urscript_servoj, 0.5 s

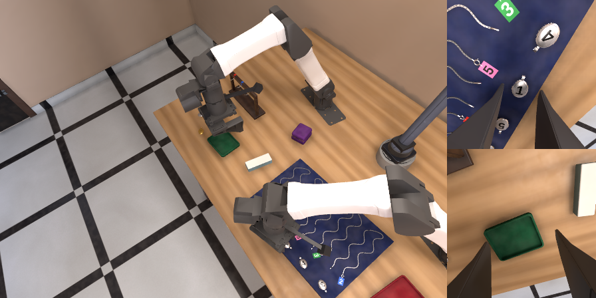R joints 0 27 73 82 88 -2, 398 -295 916, -3 4 -100, -4 100 4, 75. L joints 31 43 66 70 88 -33, 428 98 831, 0 -4 -100, 90 43 -2, 40. Camera 561 291 1682, -9 -55 -83, -91 38 -15
servoj([0.0012, 0.4651, 1.2774, 1.4334, 1.5328, -0.0384]) # right
rq_move(0) # right
servoj([0.5439, 0.7497, 1.1467, 1.2240, 1.5311, -0.5817]) # left
rq_move(119) # left

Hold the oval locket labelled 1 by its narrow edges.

servoj([0.5469, 0.7205, 1.2347, 1.1414, 1.5252, -0.5918]) # left
rq_move(117) # left
